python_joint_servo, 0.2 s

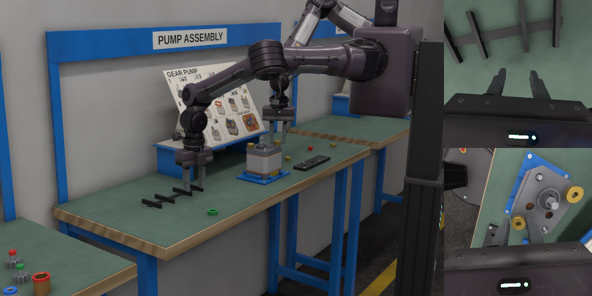R joints 126 -7 -130 106 -39 24 -88, 389 43 982, 0 0 -100, 95 31 0, 30. L joints 98 53 -125 77 -63 11 -91, 523 406 898, 0 0 -100, -42 -91 0, 43. Torso joints 791. Base. Camera -281 1793 1444, 44 -86 -26, -89 -46 1
right.servo_j([2.198, -0.116, -2.268, 1.848, -0.686, 0.414, -1.534])
right.gripper.move(0.030)
left.servo_j([1.710, 0.931, -2.182, 1.337, -1.095, 0.190, -1.580])
left.gripper.move(0.043)
torso.move(0.791)
base.move(0.000, 0.000, 0.000)

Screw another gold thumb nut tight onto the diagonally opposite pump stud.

right.servo_j([2.193, -0.112, -2.268, 1.849, -0.688, 0.404, -2.042])
left.servo_j([1.707, 0.929, -2.183, 1.334, -1.092, 0.190, -1.580])
torso.move(0.792)
